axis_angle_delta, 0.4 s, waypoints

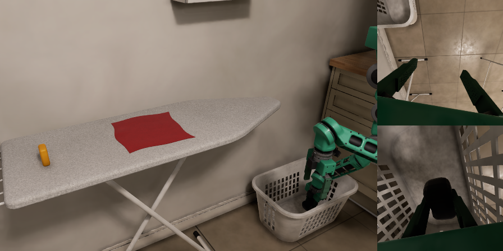R 70 -418 150, -5 -18 -98, -23 96 -16, 44. L 403 0 671, 0 0 -100, 0 100 0, 104. Base. Camera 1083 850 1453, -18 -86 -47, -98 21 0

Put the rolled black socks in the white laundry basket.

right position: -0.1 0.3 -5.6; rotation: -0.19 0.42 0.89 1.2; gripper: 8.4
left position: 0.0 0.0 -0.1
base: 0.0 0.0 0.0
